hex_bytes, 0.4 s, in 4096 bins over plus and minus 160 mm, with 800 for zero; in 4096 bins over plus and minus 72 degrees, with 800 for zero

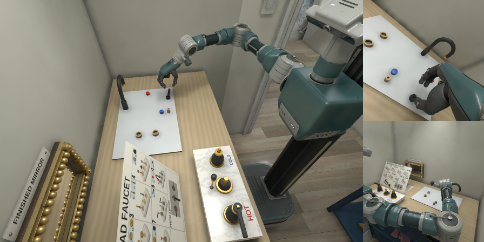R -79 595 804, 0 100 -1, -99 0 -15, 33, tips 15 23 124, 24 70 125, 7 71 125, -10 41 66, -21 39 60. Base. Camera 717, -2 74 68, 100 2 0

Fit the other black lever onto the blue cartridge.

6E8836AA48027FD7EEA94800800800800800800800800800800800800800800800800800800
